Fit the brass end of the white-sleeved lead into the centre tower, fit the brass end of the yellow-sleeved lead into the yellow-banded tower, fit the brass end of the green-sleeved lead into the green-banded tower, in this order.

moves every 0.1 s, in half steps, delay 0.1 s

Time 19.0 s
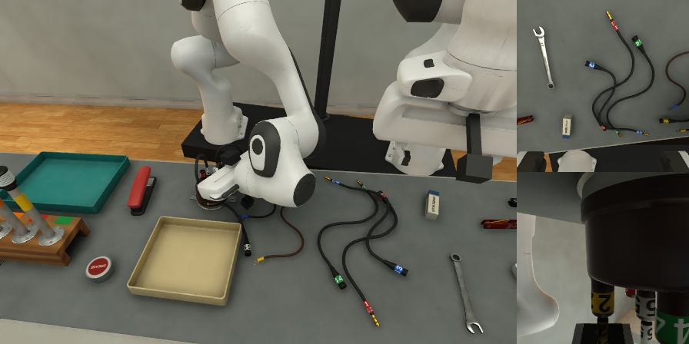C542 R467630399431534564432500427016e477533448 L561575332500600500404500529080e621512436

hold
hold
hold
R508496491 L500500500500500500460
R521490479 L500500500500500500460
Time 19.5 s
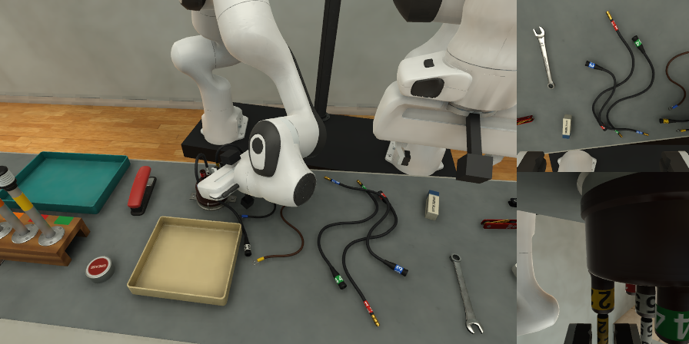C542 R468630398431534564432500427015e478534447 L561575332500600500404500529080e621512436

R535474458 L500500500500500500460
R543456437 L499504502
R537434424493502492500 L496520514500504500460
R522416422484506482500 L492542528500510500478
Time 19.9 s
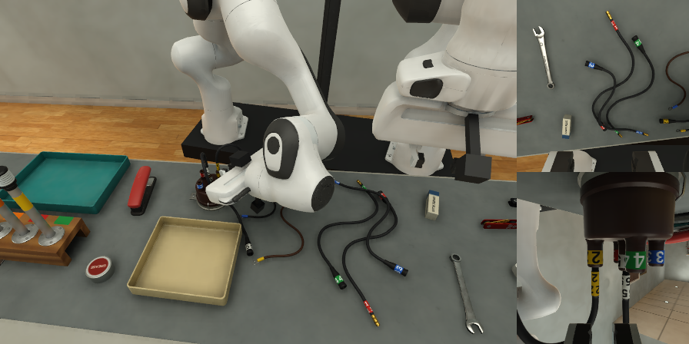C542 R476621386433537564431500427015e480538444 L561577333500600500405500530040e621512436

R495400437470510471500 L485564546500518500500
R471398454462512466500 L483580555500526500500
R445400483459512462500 L481586560500532500500
R423410507460510464500 L482588558498536501500
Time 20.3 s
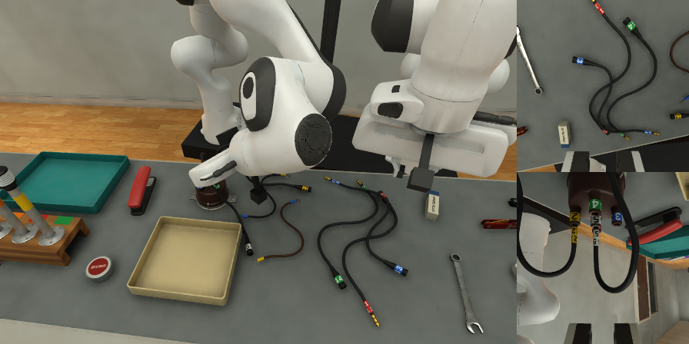C542 R471599376450566556426500433015e471527454 L557594344500600501412500547018e622511441

R407426531465510469500 L482590558498542501500
R399442545472508475500 L484588557500548500500
R395460555478506482500 L485588553500552500500
R396468565481506487500 L484586549500556500500
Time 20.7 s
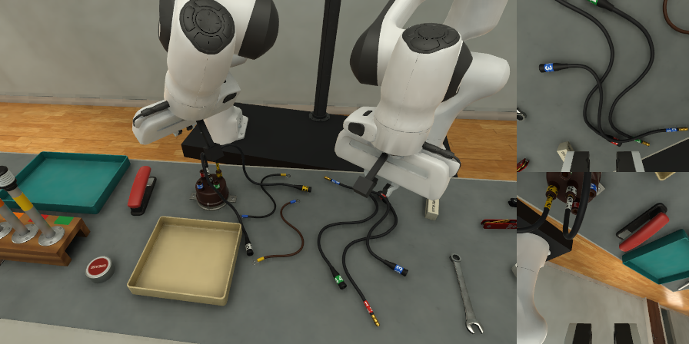C542 R450586385467585541422501437015e459513478 L554613357500600500434500576018e621511441

R398478569484504490500 L486582544500556500500
R400486568489504491500 L489578539500556500500
R419492558492502494500 L490576535501556502500
R444498542 L490576528501552502500
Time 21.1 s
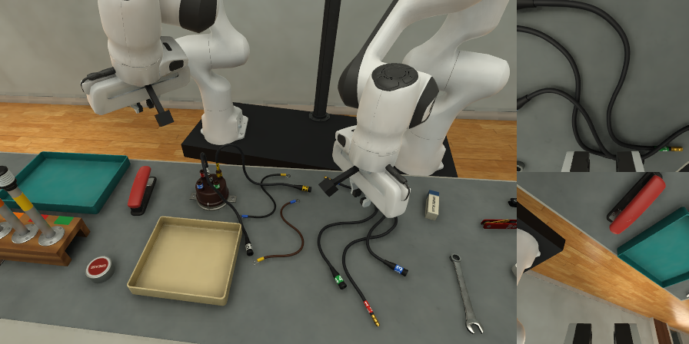C542 R429583399474590534421500439015e453510498 L551631365501600500474500596018e616512436

R473500521 L495568518501538502500
R494500506500502500500 L497552511498522501500
L499528504498508501500
R500498500500500500500 L499508502
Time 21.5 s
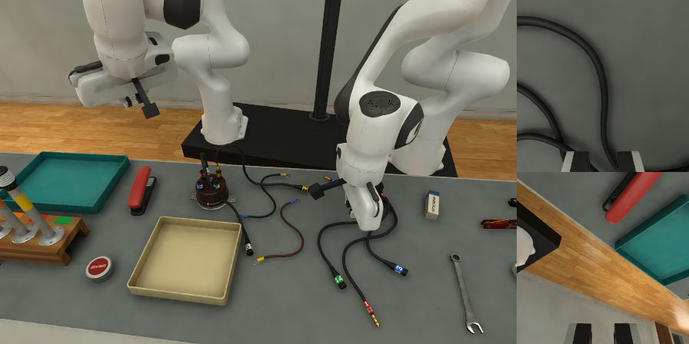C542 R426583402475591534420500440015e453510501 L550642368500600500494500600018e612514430

hold
hold
L504518499500506500500
L506536500500512500500
L506548500
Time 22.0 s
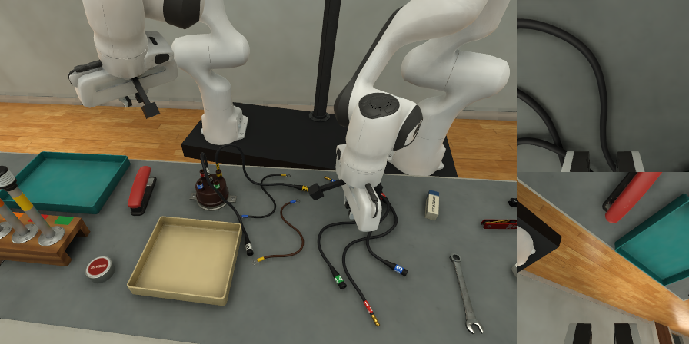C542 R426583402475591534420500439015e453510501 L550645368500600500496500600018e610515427

L502544501500502500500
L502534501
L500522500
L500512500
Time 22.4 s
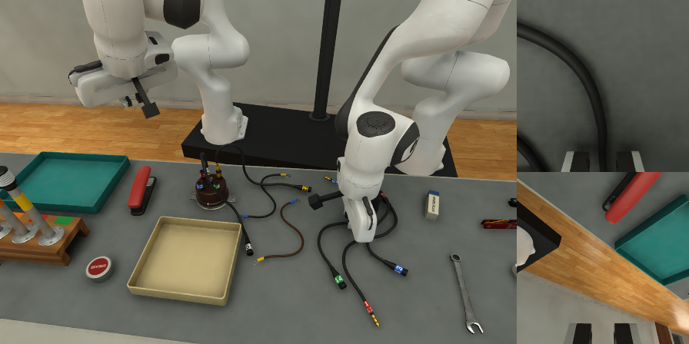C542 R426583402475591534420500439015e453510501 L551653368500600500499500600018e607518422

L500508500
hold
hold
L500500500500500500482
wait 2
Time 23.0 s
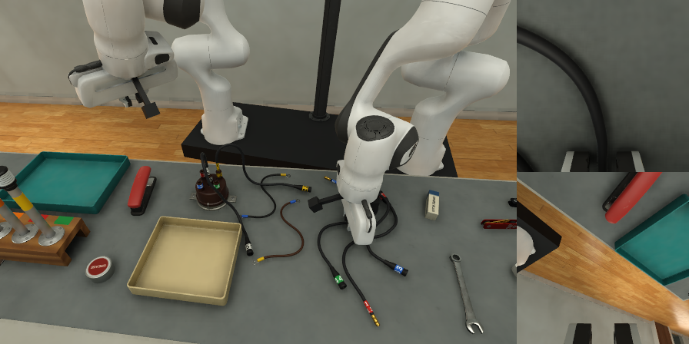C542 R426583402475591534420500439015e453510501 L551655368500600500499500600019e607518421

hold
hold
hold
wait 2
L499480496490500495500
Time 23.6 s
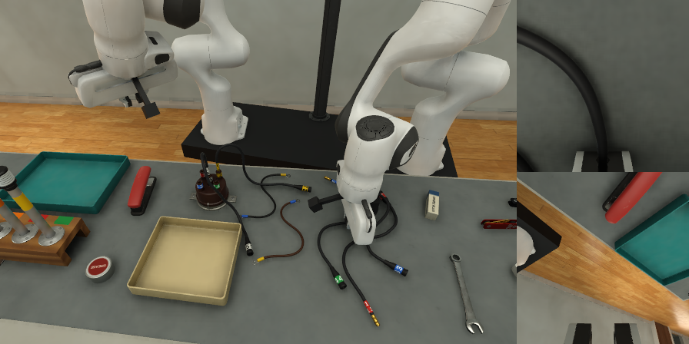C542 R426583402475591534420500439015e453510501 L551655368500600500499500600006e607518421

L498458492477500486500
L492436488466502479500
L486426481463500476500
L478428469465486475500
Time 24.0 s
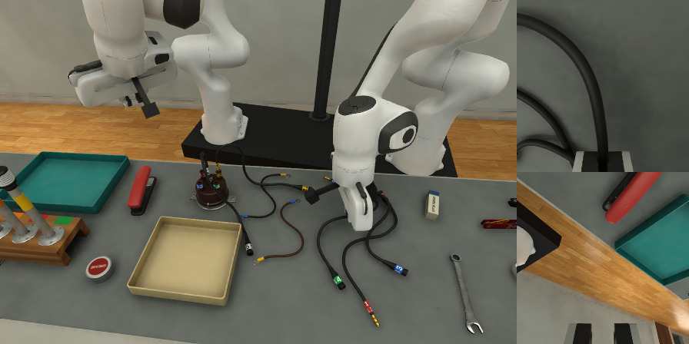C542 R426583402475591534420500440015e453510501 L549642366513596477500523597006e610515430

L471444461473470481500
L469490459494456495500
L471534467517450514500
L478568477528456529500
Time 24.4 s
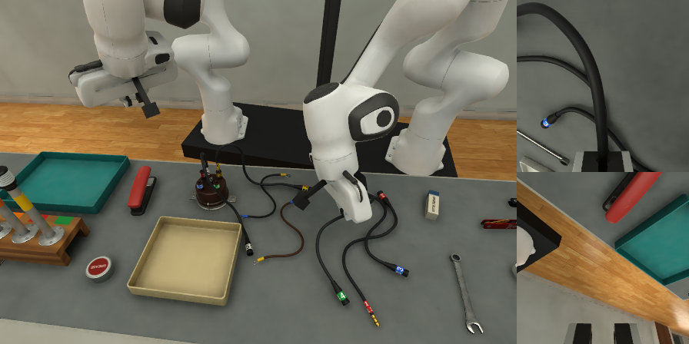C542 R426583402475591534420500439015e453510501 L543639358525595479472528592006e604518425

L483576486529466539500
L492568494522478537500
L497552497515486529500
L501528502507494517500
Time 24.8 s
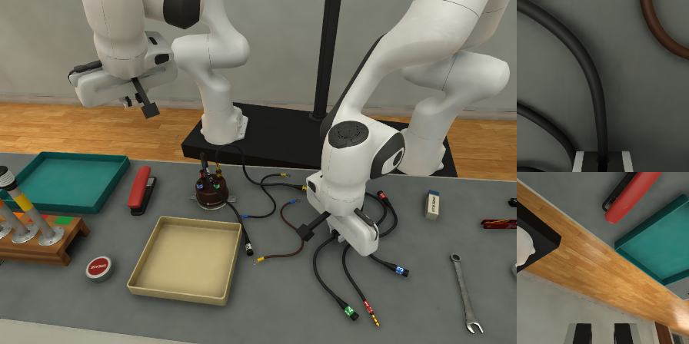C542 R426583402475591534420500440015e453510501 L540653356503600499451502587006e601523415

hold
L500500500501500502500
hold
hold
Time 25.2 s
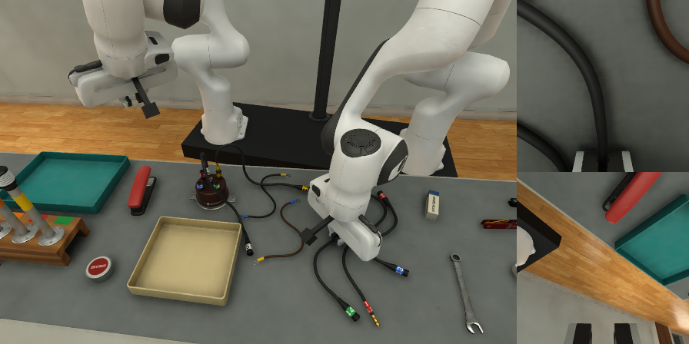C542 R426583402475591534420500439015e453510501 L541654356500600500451500587006e602523414

hold
L500500500500500500510
hold
hold
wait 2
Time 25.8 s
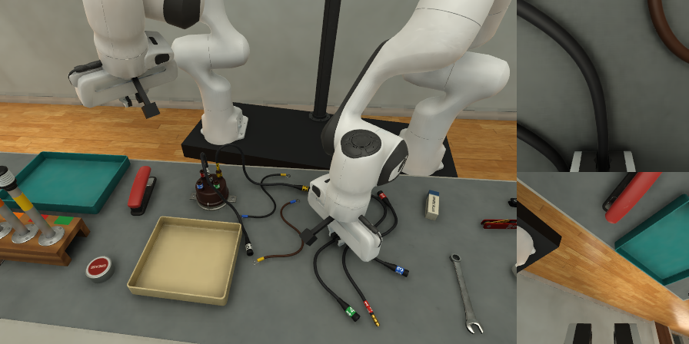C542 R426583402475591534420500439015e453510501 L541654356500600500451500587016e602523414

hold
L500496500
L501478504499508502500
L504458511497518505500
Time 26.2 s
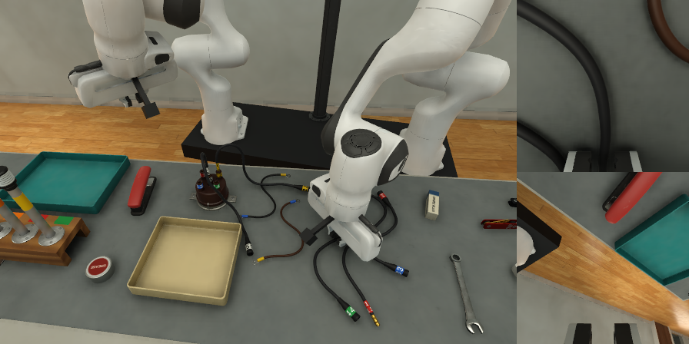C542 R426583402475591534420500439015e453510501 L541652356499600500453500588016e603522415

L506448525496536507500
L508448539497552511500
L513458550498558513500
L514472554498558515500
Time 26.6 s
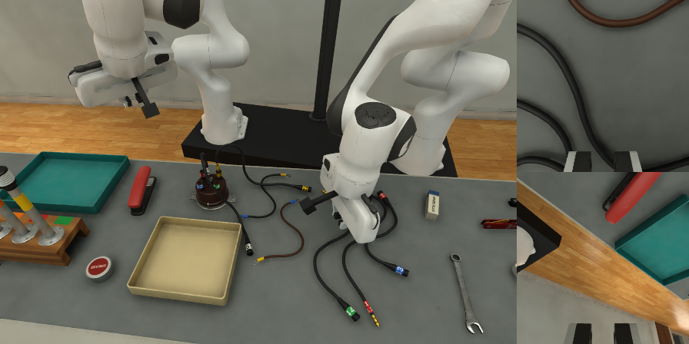C542 R426583402475591534420500440015e453510501 L543641364490600499487500599016e610515426

L513484557501558516500
L513492557503558516500
L513498557504558513500
L511504555504558513500
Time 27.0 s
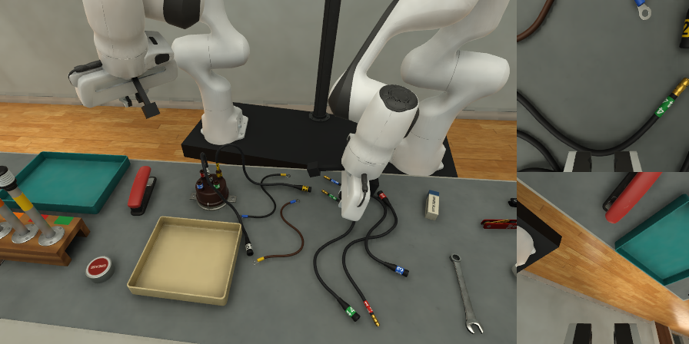C542 R426583402475591534420500440015e453510501 L546639377479598507531500595016e614512437

L510510553508558514500
L507516550510556512500
L503520537507546508500
L501518523506534506500
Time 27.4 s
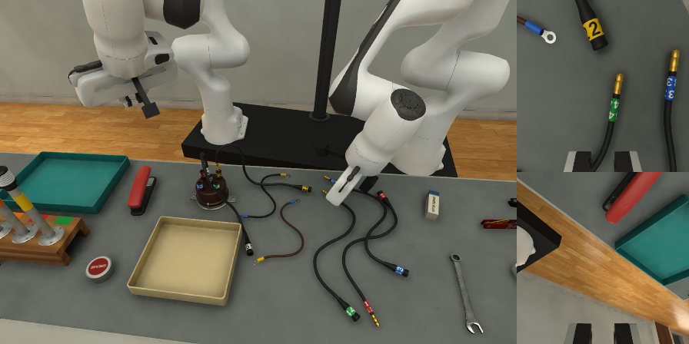C542 R426583402475591534420500440015e453510501 L547642387476595521567501574016e615512438

L499512511505518503500
hold
hold
hold
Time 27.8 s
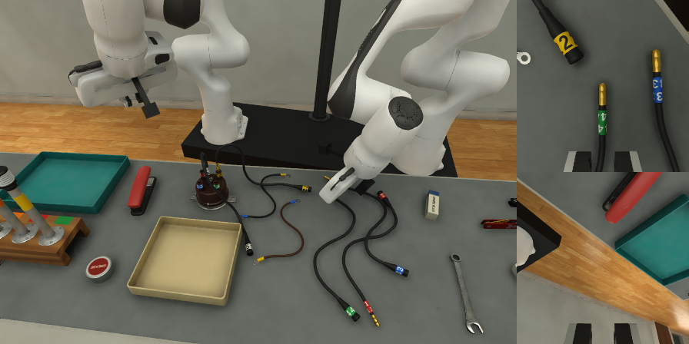C542 R426583402475591534420500439015e453510501 L547644389477594525573500569016e614513436

L495514504
L490530509502500501500
L489538512
L490536509
L494528506
